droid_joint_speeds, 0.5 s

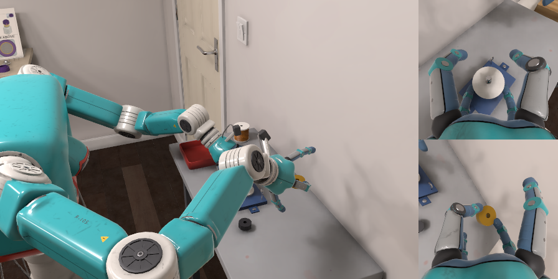R joints 63 72 -54 105 -119 44 -53, 614 -285 168, 76 30 -58, 35 -93 -2, 29, tips 0 -21 123, 76 0 122, 0 21 122, -76 0 122. L joints 58 8 -40 81 -143 61 -34, 569 -103 73, 50 -61 -62, -26 -78 56, 87, tips 0 54 123, 53 0 123, 0 -46 125, -46 0 125. Torso joints 417. Base. Camera 211 -918 711, 26 82 -51, 95 -32 -4

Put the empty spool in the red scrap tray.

[0.00, 0.00, 0.00, 0.00, 0.00, 0.00, 0.00, 0.89, 0.000, 0.000, 0.000, 0.000, 0.000, 0.000, 0.000, 0.000, 0.000, 0.000, 0.000, 0.000, 0.00, 0.00, 0.00, 0.00, 0.00, 0.00, 0.00, 0.41, 0.000, 0.000, 0.000, 0.000, 0.000, 0.000, 0.000, 0.020, 0.001, 0.020, 0.000, 0.001, 0.000, 0.000, 0.000, 0.000]
